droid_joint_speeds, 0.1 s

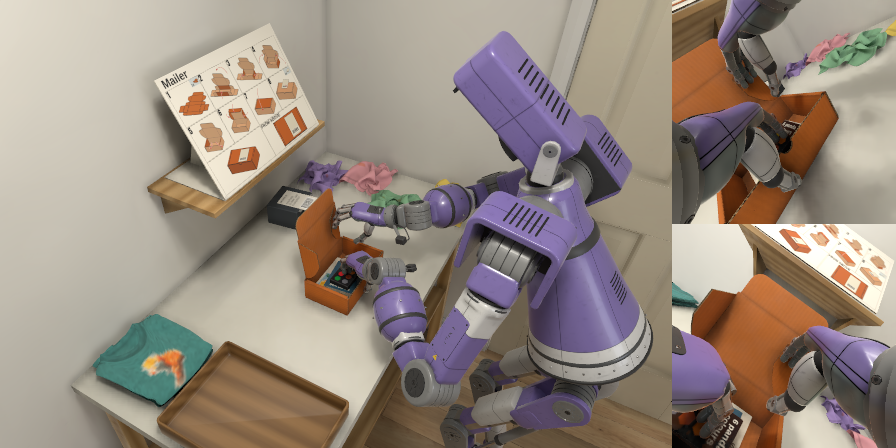R joints 64 26 -69 110 -15 -62 68, 544 28 911, 52 15 -84, 81 23 54, 59, tips 15 9 125, 22 84 126, 4 83 125, -13 85 121. L joints 29 31 -32 120 14 -56 20, 455 87 824, 21 -9 -97, -88 41 -23, 60, tips 15 -9 125, 22 -84 125, 4 -85 125, -12 -85 122. Torso joints 449. Base. Camera -99 953 1875, 46 -62 -64, -80 -60 1

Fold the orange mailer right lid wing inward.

[0.10, 0.47, -0.03, 0.54, 0.80, 0.15, -0.39, 0.37, 0.000, 0.000, 0.000, 0.000, 0.000, 0.000, 0.000, 0.011, 0.000, 0.000, 0.000, 0.000, 0.00, 0.01, 0.01, -0.01, 0.02, 0.02, -0.01, 0.38, 0.000, 0.000, 0.000, 0.000, 0.000, 0.000, 0.003, 0.001, 0.011, 0.000, 0.000, 0.000, 0.000, 0.000, 0.000, 0.00]
